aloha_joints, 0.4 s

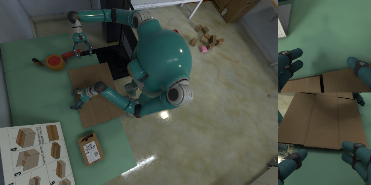R joints 18 56 4 101 102 -89 12, 395 -294 87, 4 74 -68, 99 6 12, 60, tips 0 -39 146, 12 38 146, -12 38 146. L joints 38 2 -31 100 -14 -78 117, 554 -9 44, 76 -10 -64, -22 -97 -11, 77, tips 0 48 145, 12 -46 147, -12 -46 146. Torso joints 467. Base. Camera 416 304 931, -31 -23 -92, -90 39 21
[0.663, 0.029, -0.546, 1.738, -0.247, -1.354, 2.047, 0.61, 0.000, 0.048, 0.145, 0.012, -0.046, 0.147, -0.012, -0.046, 0.146, 0.317, 0.976, 0.073, 1.768, 1.788, -1.553, 0.202, 0.47, 0.000, -0.039, 0.146, 0.012, 0.038, 0.146, -0.012, 0.038, 0.146, 0.467, 0.000, 0.000, 0.000]

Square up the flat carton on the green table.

[0.596, 0.304, -0.478, 1.970, 0.211, -1.351, 1.717, 0.54, 0.000, 0.049, 0.145, 0.012, -0.040, 0.147, -0.012, -0.040, 0.147, 0.276, 0.925, 0.032, 1.721, 1.720, -1.505, 0.124, 0.47, 0.000, -0.039, 0.146, 0.012, 0.038, 0.147, -0.012, 0.038, 0.147, 0.467, 0.000, 0.000, 0.000]
